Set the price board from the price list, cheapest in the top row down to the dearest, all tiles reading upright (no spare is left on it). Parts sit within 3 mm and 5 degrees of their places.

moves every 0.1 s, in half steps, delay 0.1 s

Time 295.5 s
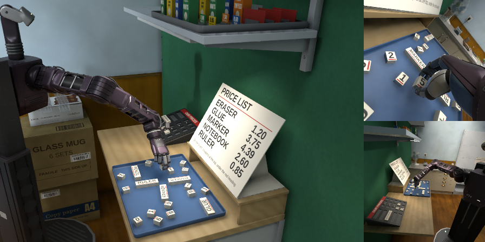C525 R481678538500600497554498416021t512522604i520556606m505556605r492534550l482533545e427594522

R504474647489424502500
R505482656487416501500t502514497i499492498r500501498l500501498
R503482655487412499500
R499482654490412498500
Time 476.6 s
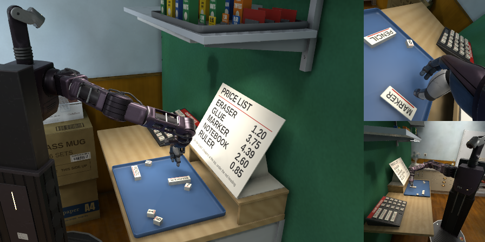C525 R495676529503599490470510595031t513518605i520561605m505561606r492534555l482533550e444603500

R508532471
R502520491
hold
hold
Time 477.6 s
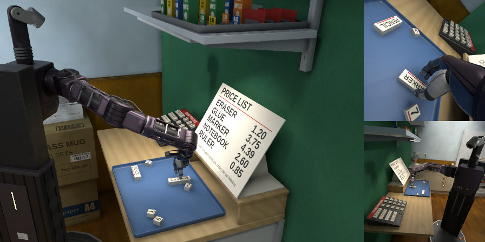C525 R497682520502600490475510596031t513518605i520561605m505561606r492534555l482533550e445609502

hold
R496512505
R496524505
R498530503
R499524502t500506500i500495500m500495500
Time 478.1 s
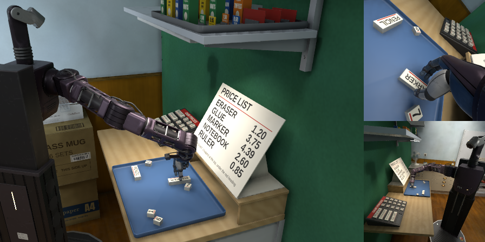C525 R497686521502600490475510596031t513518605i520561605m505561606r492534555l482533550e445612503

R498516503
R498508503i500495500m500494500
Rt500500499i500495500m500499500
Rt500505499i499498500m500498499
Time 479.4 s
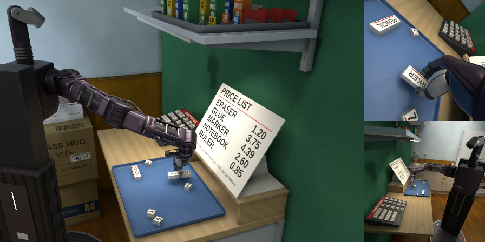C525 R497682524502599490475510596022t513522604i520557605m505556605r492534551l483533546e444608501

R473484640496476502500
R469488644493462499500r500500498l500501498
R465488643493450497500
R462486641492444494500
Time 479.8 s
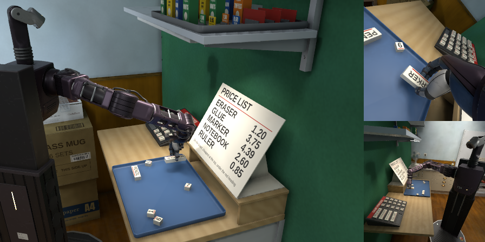C525 R492677549503599487461513591021t513522604i520557605m505556605r492534550l482533545e450602507

R456482642493438492500
R456480639492436491500r500501499l500501499
R454480637494434488500
R453482636496434486500
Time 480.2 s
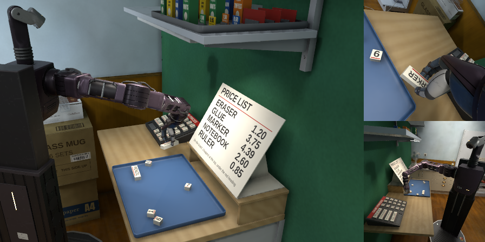C525 R484674580516598485425522563021t513522604i520557605m505556605r492534548l482534543e461600528

R448484635498434486500
R445486633498434486500i500494499r499501499
R442488630500434484500
R439492628501436483500
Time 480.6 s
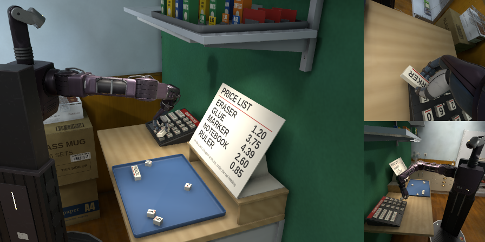C525 R475671607530595494408531523022t513522604i520557605m505557605r492535547l482535543e464601551

R436496625504440483500e492494619
R431502624505442484500e481496620
R438508617505448484500
R446518600504458488500
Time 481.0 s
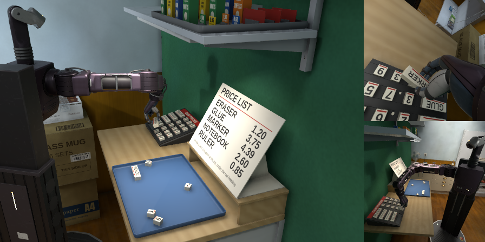C525 R463671632540591511410541485021t513522604i520557605m505557605r491536547l482535543e461601574

R462526577505468491500
R478530547504480495500
R493526522502490497500
hold
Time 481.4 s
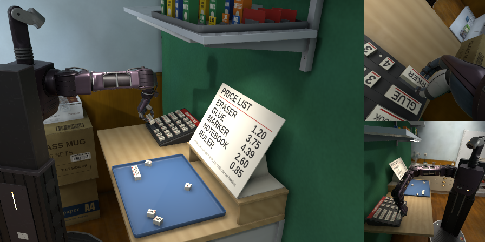C525 R456675646542589520417546470021t513522604i520557605m505557605r491536547l482535543e457603585

hold
hold
hold
hold
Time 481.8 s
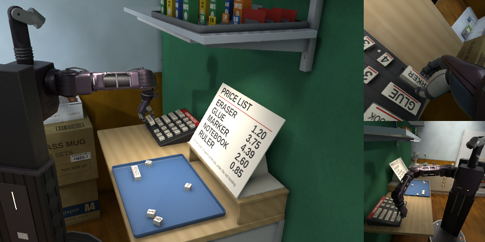C525 R457677647542588521417547469021t513522604i520557605m505557605r491536547l482535543e456604586

R498498496
hold
R498498496
R497498498
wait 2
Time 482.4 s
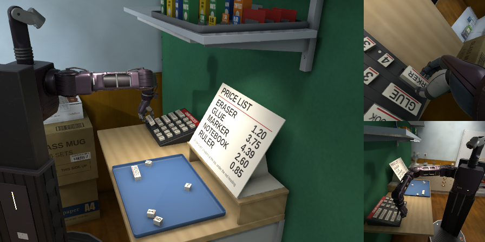C525 R457677646542588521417547469021t513522604i520557605m505557605r491536547l482535543e456604586

R502510501497498500500
R504520501496498502500
R504524501
R503520500
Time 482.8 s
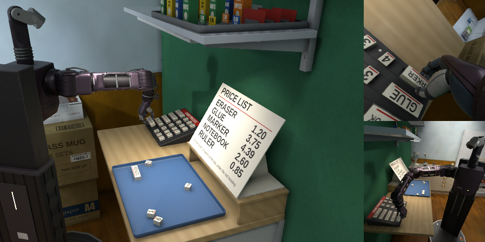C525 R457680647541589520417545467021t513522604i520557605m505557605r491536547l482535543e456605587

R502514501
R500512500
R501508496
R501504493498500499500
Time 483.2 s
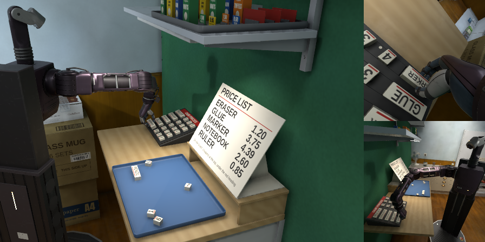C525 R458683647541589520417545467021t513522604i520557605m505557605r491536547l482535543e455607588

R502500494495502496500
R498500499493502497500
R496502499493502499500
R493502499495500503500
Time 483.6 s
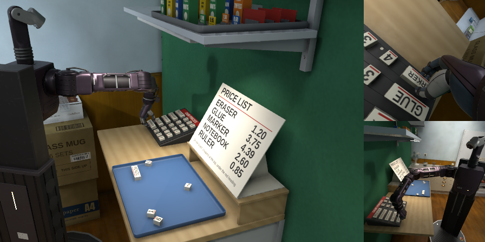C525 R458684646542589516417545467021t513522604i520557605m505557605r491536547l482535543e454607589

R497502500493500515500
R503502502491500524500e481508523
R503500502492500519500
hold
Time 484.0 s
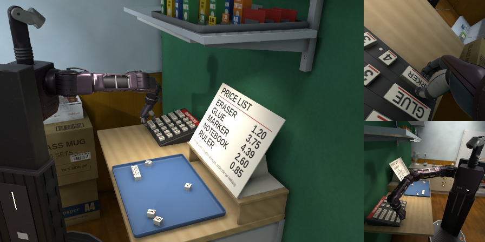C525 R458684647532594512413534465021t513522604i520556605m505556605r491536547l482535543e452609593

hold
hold
Rt501507499i500497499m500497499
Rt501500500i500500501m500499500
Rt500498500i500502500m500502500
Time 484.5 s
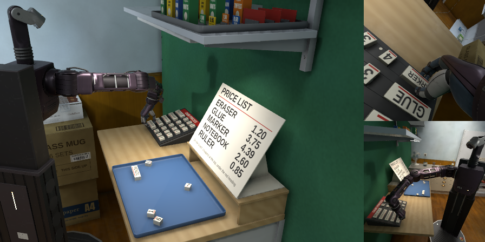C525 R458684647531595511412533464022t513522604i520556605m505556605r491536547l482535543e451609594

Rt500496500i500504500m500505500
Rm500504500
Rt500499500i500503500
Ri500502500
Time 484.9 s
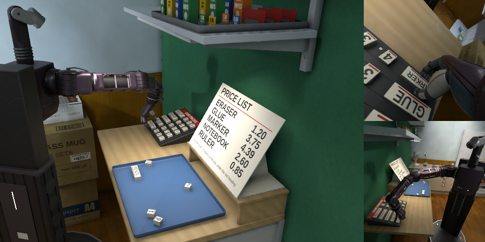C525 R458684647531595511412533464029t513518605i520560605m505560605r491536547l482535543e451609594

Ri500502500m500502500
R497490498
R493470497e507472491
R489442501505504494500r500500501l500500501e516450487
R488416511509510482500t499500500r500499503l500499503
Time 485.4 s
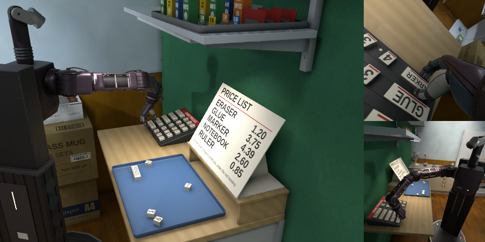C525 R458682647531594511412533464031t513518605i520561605m505561605r491536547l482535543e452607594

R498398529513518464500t499495500i500504500m500504500r500498506l501498506e508430486
R510386549518524448500e495422506
R519386559518526443500r500500503l500500502e482430519
R525398558516524448500r500500502l500500502e475446528
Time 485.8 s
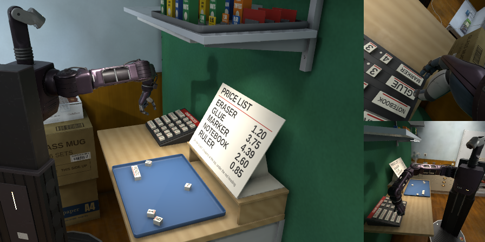C525 R460660654556581515421558480038t512514605i520565605m505565605r491534553l482533548e452590593

R525424546511518460500e475464528
R522444533507512472500r500500502
R512466520505506484500
hold
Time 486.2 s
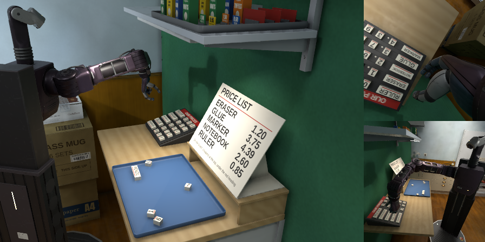C525 R465647662575565512435576492040t512513605i520565605m505565605r491534554l482533549e449585597

Rr500500501
R497498498
hold
hold
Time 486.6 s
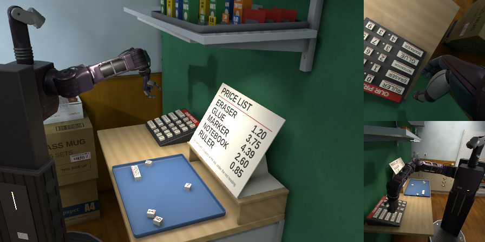C525 R466645663577563512438578494040t512513605i520565605m505565605r491534555l482533550e448584598

hold
hold
hold
hold
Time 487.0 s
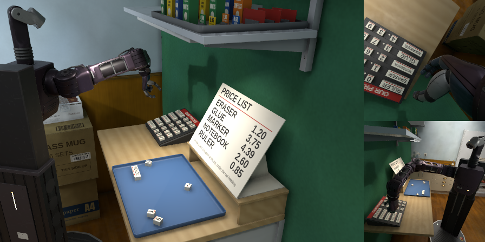C525 R465645663577563512437578493040t512513605i520565605m505565605r491534556l482533550e448584598

hold
hold
hold
hold
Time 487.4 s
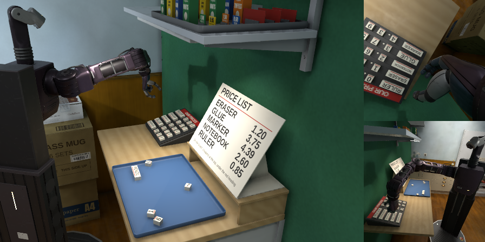C525 R465645663577563512437578493040t512513605i520565605m505565605r491534556l482533550e448584598

done
